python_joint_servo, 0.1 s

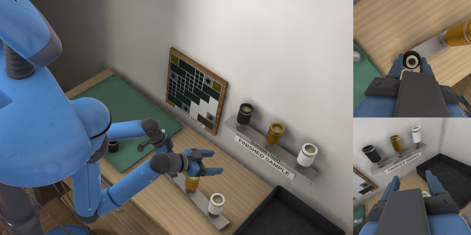R joints 29 -11 142 0 -60 0, 468 -428 359, 83 -45 -32, -48 -88 0, 72. L joints -41 22 76 2 -73 -5, 522 -175 100, 31 -31 -90, -71 -70 0, 46. Torso joints 807. Base. Camera -364 -881 1573, 54 42 -73, 68 -73 8
right.servo_j([0.501, -0.192, 2.483, 0.002, -1.042, 0.001])
right.gripper.move(0.072)
left.servo_j([-0.711, 0.392, 1.330, 0.036, -1.272, -0.088])
left.gripper.move(0.046)
torso.move(0.807)
base.move(0.000, 0.000, 0.000)

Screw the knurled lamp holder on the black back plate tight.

right.servo_j([0.501, -0.191, 2.482, 0.002, -1.042, 0.001])
left.servo_j([-0.712, 0.398, 1.322, 0.035, -1.281, -0.087])
